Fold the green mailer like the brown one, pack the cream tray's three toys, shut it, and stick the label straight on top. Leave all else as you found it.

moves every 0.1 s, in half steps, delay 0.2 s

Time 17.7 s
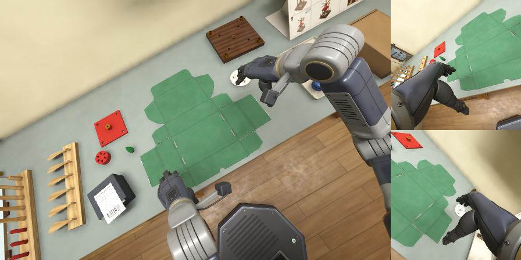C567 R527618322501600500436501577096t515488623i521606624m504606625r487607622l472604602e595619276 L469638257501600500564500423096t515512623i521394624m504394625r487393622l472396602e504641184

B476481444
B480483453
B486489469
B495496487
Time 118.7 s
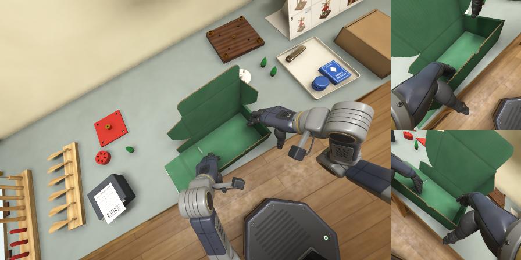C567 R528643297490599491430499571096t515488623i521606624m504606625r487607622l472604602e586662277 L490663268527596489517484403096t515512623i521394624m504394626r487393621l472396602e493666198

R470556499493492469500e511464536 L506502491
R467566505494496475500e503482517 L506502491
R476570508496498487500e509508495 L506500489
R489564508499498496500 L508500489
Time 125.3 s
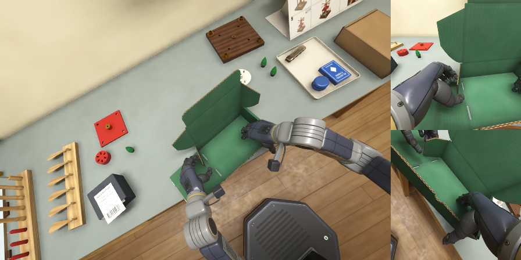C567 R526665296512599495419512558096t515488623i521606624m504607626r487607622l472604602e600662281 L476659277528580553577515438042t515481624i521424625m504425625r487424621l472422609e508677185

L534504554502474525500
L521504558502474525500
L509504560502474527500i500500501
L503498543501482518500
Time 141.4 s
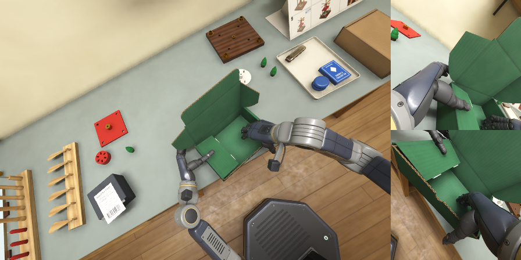C567 R526665296511599495419512558096t515488623i521606624m504607626r487607622l472604602e600662281 L472653293559521578579506439096t523507625i521396625m504394625r487393622l472397603e511678185

Lt484506497
Lt485506496
Lt486507496
Lt485506496
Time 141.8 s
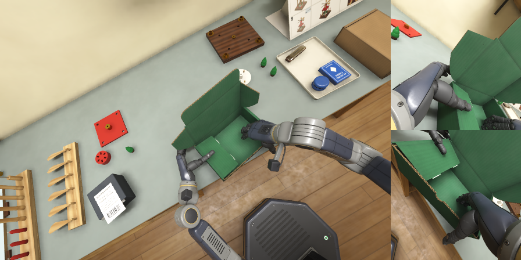C567 R526666296511599495419512558096t515488623i521606624m504607625r487607622l472604602e600662281 L472654293559521578579505439096t521509624i521396625m504394625r487393622l472397603e511677185

Lt484506496
hold
Lt486505496
Rm499489504 Lt492506497
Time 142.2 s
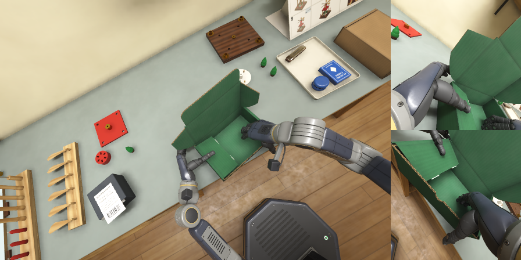C567 R526666296512599495419512558096t515488623i521606624m504607625r487607622l472604602e600662281 L472654293559521578579505439096t519511623i521396625m504394625r487393622l472397603e511678185

Lt489505496
Lt491506497
Lt491506496
R509534495
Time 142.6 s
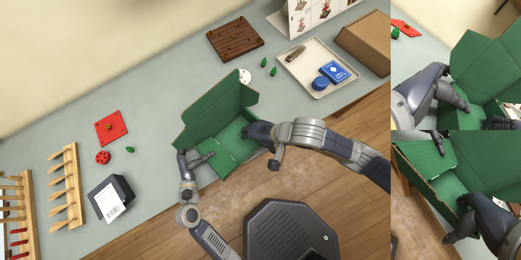C567 R526666296512599495419512558096t515488623i521606624m504607625r487607622l472604602e600662281 L472654293559522578579505439096t520511623i521396625m504394625r487393622l472397603e511678185

R508514501485502490500 Lt491506496
R505490507486504498500m500489504
R492476499489510508500m499489504 Lt490506497
R476464482495514521500m500498501
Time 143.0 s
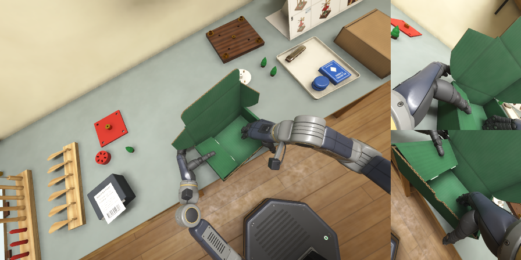C567 R526665296511599492420513558096t515488623i521606624m504604627r487607622l472604602e600662281 L472654294559522578579505439096t521513622i521396625m504394625r487393622l472397603e511678185

R466464472500516526500m500507497 L503508494t490504498
R464468474502518529500m500509496
R462470474502518529500m500508497e492510485 Lt491502498
R462472474501516531500e492510485
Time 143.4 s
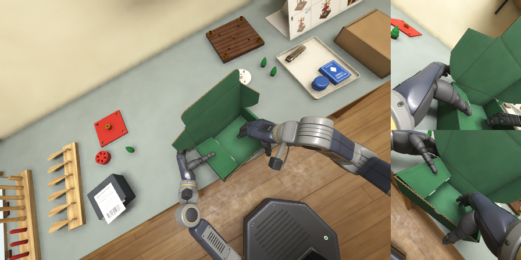C567 R519657292490599490426499567096t515488623i521606624m504602626r487607622l472604602e597664278 L472654294559522578579505439096t521515621i521396625m504394625r487393622l472397603e511678185

R458478469502516529500 Lt491501499
R455486467500516528500
R453500464496514524500 Lt491501499
R457516465491510517500
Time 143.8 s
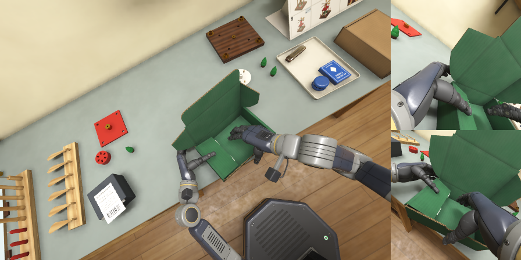C567 R508652286467594493437484576096t515488623i521606624m504606625r487607622l472604602e594667274 L472654294559522578579505439096t522515621i521396625m504394625r487393622l472397603e511678185

R466528470492506511500 Lt490500499
R477536476495504505500
R489542482496502501500
R496546485496500499500
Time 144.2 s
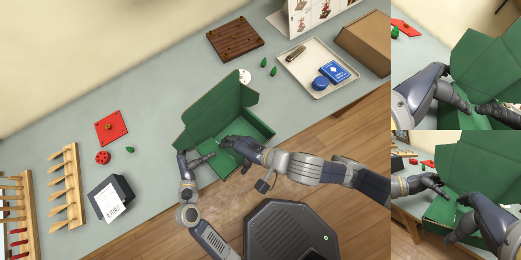C567 R501656280459591491443482580096t515488623i521606624m504606625r487607622l472604602e593670269 L472654294559522578579505439096t521514622i521396625m504394625r487393622l472397603e511678185

R501546484495498495500 Lt491500500
R501544482493496493500m500499500
R498538488493496495500i499497501 Lt492499500
R497530493i499496502
